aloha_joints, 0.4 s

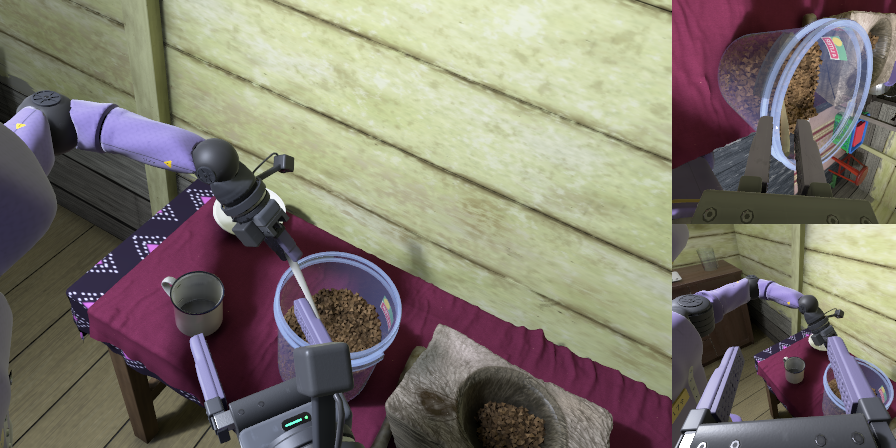R joints 81 39 -19 99 -46 77 -33, 343 -69 505, -14 99 -7, 98 15 10, 68. L joints 88 75 -82 105 -91 46 67, 458 238 213, 55 -35 -76, 44 -65 62, 17. Torso joints 199. Camera 292 -283 864, 28 63 -72, 95 -27 14
[1.541, 1.314, -1.425, 1.834, -1.593, 0.808, 1.176, 0.25, 1.408, 0.679, -0.326, 1.730, -0.800, 1.346, -0.573, 1.00, 0.199]

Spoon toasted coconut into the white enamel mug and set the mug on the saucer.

[1.529, 1.287, -1.429, 1.813, -1.609, 0.797, 1.180, 0.01, 1.409, 0.678, -0.326, 1.727, -0.800, 1.347, -0.575, 1.00, 0.199]
